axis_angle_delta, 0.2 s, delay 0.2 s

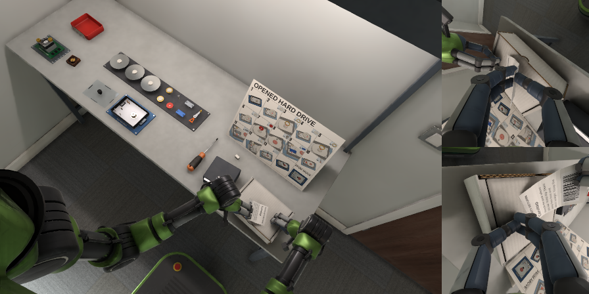R 525 -115 930, 4 66 -75, 4 75 66, 0, tips 0 0 141, 12 6 146, -12 6 147. L 463 -8 980, 26 -59 -76, -30 70 -65, 0, tips 0 5 143, 12 -5 146, -12 -6 146. Base. Camera 205 -35 2034, 35 23 -91, 62 -78 5

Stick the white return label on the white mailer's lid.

right position: -0.1 0.0 -0.4; rotation: 0.97 0.19 0.18 0.5; thumb: 0.0 -0.5 0.2; index: 0.0 -0.1 0.0; middle: 0.0 -0.1 -0.1
left position: -0.3 0.7 1.3; rotation: -0.02 0.98 -0.18 0.4; thumb: 0.0 -2.5 -1.6; index: 0.0 2.3 -1.3; middle: 0.0 2.0 -1.2
base: 0.0 0.0 0.0
